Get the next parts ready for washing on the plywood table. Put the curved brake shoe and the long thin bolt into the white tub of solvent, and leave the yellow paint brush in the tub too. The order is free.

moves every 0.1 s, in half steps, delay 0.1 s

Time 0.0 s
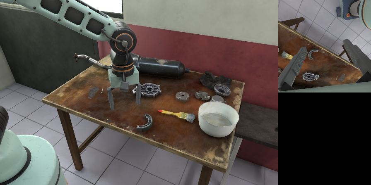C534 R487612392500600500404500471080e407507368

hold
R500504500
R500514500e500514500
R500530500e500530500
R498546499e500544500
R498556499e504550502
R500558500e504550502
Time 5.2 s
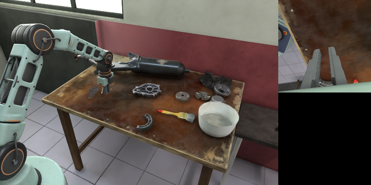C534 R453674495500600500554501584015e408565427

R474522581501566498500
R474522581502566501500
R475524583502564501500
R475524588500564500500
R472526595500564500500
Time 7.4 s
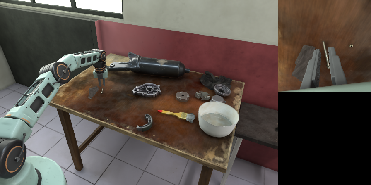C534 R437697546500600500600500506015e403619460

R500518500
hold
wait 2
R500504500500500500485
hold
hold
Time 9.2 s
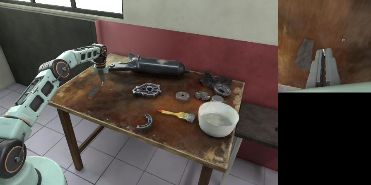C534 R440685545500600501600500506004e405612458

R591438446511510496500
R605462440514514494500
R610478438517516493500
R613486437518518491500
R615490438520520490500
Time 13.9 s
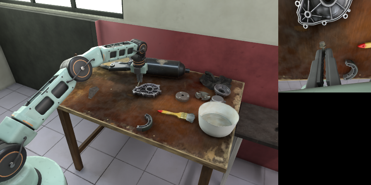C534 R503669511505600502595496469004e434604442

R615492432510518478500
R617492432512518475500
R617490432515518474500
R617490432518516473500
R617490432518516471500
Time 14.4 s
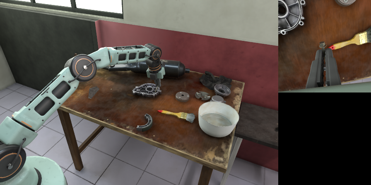C534 R530667496522597509588485455004e441599435

R617490432518516471500
R617488432519516469500
R617488432521516470500
R617486432524516469500
R616486434525514468500
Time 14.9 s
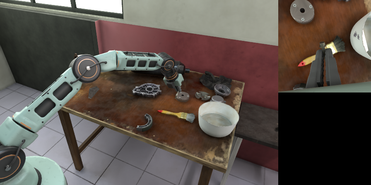C534 R557664481544588520577474441004e447596428

R618486435526514466500
R616486434526512466500
R616486434525510468500
R615484433525508468500
R609484435519506474500
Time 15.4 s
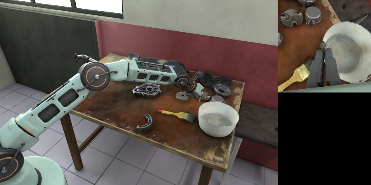C534 R585661466566569529563470428004e458599418

R599488439516504481500
R575490454510502489500
R550496471
R524496487
hold
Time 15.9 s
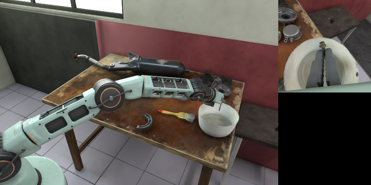C534 R605659454576556534556470423004e470611406

hold
hold
hold
R504518500503502499500
R511542501506506501500
R519574502511510501500
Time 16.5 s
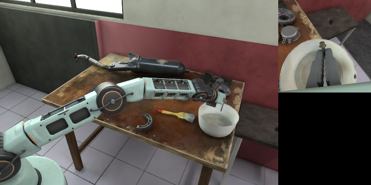C534 R607659454576555534556471422004e471613405

R521594503513510502500
R515592501509508500500
R509578500
R504552502
R502536501
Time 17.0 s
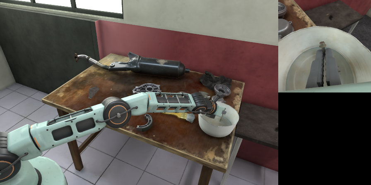C534 R610678454578554533551476417004e475630404

R500518500
R498508499500500500510
R500498500500500500509
R500498500
hold
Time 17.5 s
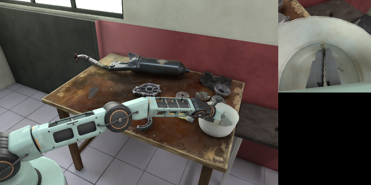C534 R610683454578553533551476417004e475635404

hold
hold
hold
hold
hold
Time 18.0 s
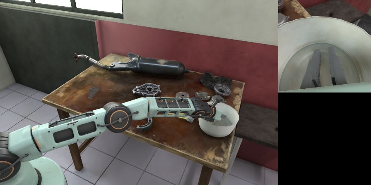C534 R610683454578553533551476417015e475635404

R498480499
R494458499
R483424498
R465410499498498504527
R434420499492498512500
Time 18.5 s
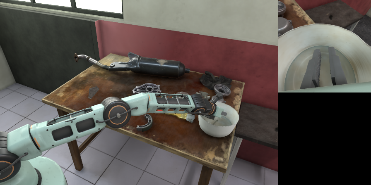C534 R610677454578553533551476417015e474627405

R404450500485496522500
R387484503479492530500
R386502500475490532500
R390512498473490533500
R389514500473488533500
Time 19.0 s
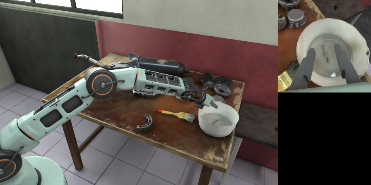C534 R589666454567568529559476423042e462598411

R387514499474486534500
R387514499474486534500
R385512500474486534500
R384512501476484535500
R383512499478484536500e466468510
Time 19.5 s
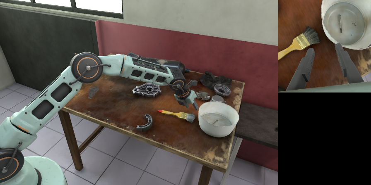C534 R564669454545587519572477435042e450587418

R383514499478484536500e469472509
R380520500478482536500
R379528501481482535500
R380538500482482533500
R383546499484484532500
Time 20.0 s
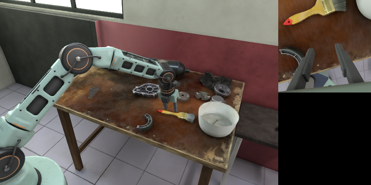C534 R536673454518598508585489449042e442580420

R391554500488486525500
R406556501492492516500
R429546504496496509500
R454530502
R478516500
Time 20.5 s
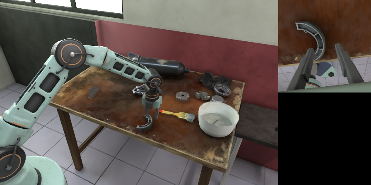C534 R513684453501600500590499457042e436577424

hold
hold
hold
R506514501500496500500
R510532503500494500500
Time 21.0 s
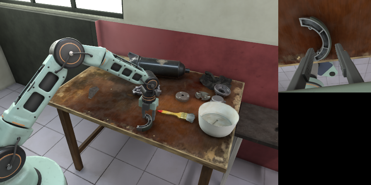C534 R510686454500600500591500458042e435577424

R512550503500494500500
R508554502
R504546500
R502532501
R500516500
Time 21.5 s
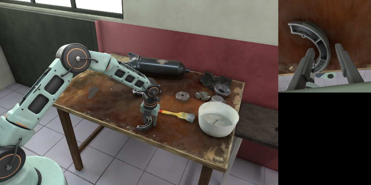C534 R512697454500600500592500460042e439583426

hold
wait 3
R500500500500500500460
R500500500500500500460
R500500500500500500460
hold
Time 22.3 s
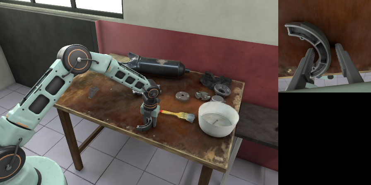C534 R512698454500600500592500460042e439584427

hold
R500498500500500500474
hold
hold
R503488499
R505470498
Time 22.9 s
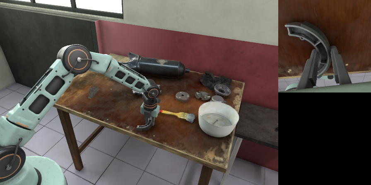C534 R512698454500600500592500460022e439584427

R514440498500498500500
R523410498
R537390498501494498500e499468470
R550386498502488496500
R566394497503478490500
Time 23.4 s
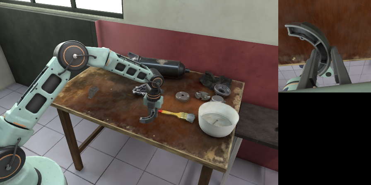C534 R517681454501600500593499463022e438579424

R582408495506472483500
R593426496507470477500
R599444497507470472500
R601460498507472468500
R603472499506472465500
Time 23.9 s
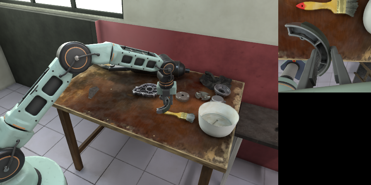C534 R537663454516599506598485484022e442577417

R604480497506474465500
R602488496504474464500
R599494497504476464500
R597494498503478462500
R598494499503478462500
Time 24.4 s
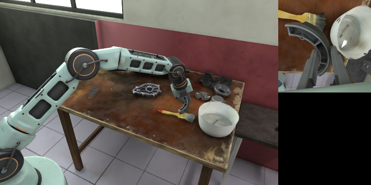C534 R560660454540590516591460502022e450582413

R597494498501478461500
R595492497501480461500
R590494497500482460500
R589492499500484460500
R592492498500484458500
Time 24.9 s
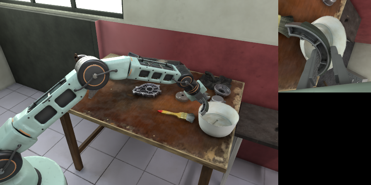C534 R582658454562575525574434515022e458589409

R597490496500486460500
R600492495500490464500
R590494497501494474500
R568498497501496485500
R541498498502498492500
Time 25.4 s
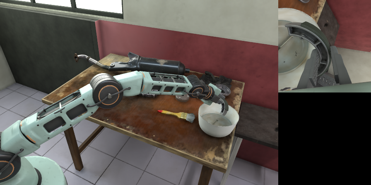C534 R604657453577556531552417521022e469604404

hold
hold
hold
R502514501
R506534501
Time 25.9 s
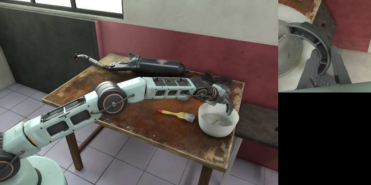C534 R607657453578554532550416521022e472612403

R510566503
R512586503
R509594504
R507588503
R504568502
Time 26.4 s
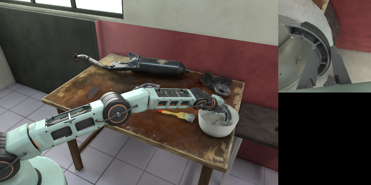C534 R610673454578555531551416521022e475624403

R502552501
R500534500
R500526500
hold
R500506500500500500520
